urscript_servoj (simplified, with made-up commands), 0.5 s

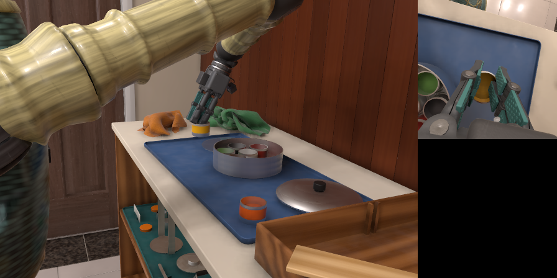R joints 113 0 64 77 145 79 73, 675 241 117, -42 10 -90, 23 97 0, 25. Torso joints 521. Camera 67 -747 386, 53 80 -28, 84 -54 3
servoj([1.9677, 0.0079, 1.1162, 1.3403, 2.5301, 1.3713, 1.2802])
rq_move(199)
set_torso([0.521])

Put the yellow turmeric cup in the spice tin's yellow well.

servoj([1.9967, 0.1508, 1.0662, 1.3830, 2.5431, 1.3371, 1.3744])
